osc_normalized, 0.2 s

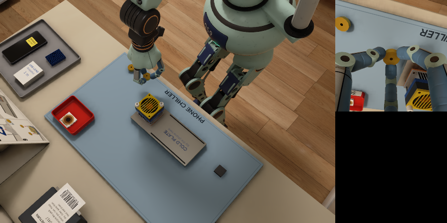R 388 93 79, 0 0 -100, 1 100 0, 19, tips 0 -17 146, 15 9 146, -15 8 146. Base. Camera 602 598 888, -23 -40 -89, -86 51 -1

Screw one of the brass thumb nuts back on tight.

[0.051, 0.062, 0.219, 0.007, -0.003, 0.639, 0.95, 0.000, 0.000, 0.000, 0.000, 0.000, 0.000, 0.000, 0.000, 0.000, 0.000, 0.000, 0.000]
